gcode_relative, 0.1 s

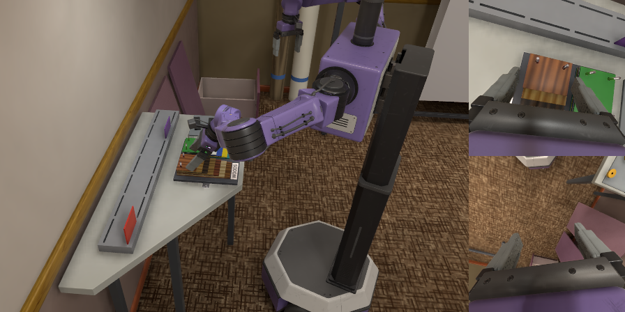R 383 -292 257, 0 0 -100, 62 79 0, 94. L 484 303 68, 54 22 -81, 43 -90 3, 94. Base. Camera -114 1199 935, 34 -70 -63, -89 -45 2

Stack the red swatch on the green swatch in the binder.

T2 G91 G1 X-2.2 Y15.0 Z4.3 A-4.9 B-2.3 C7.1 S94.0
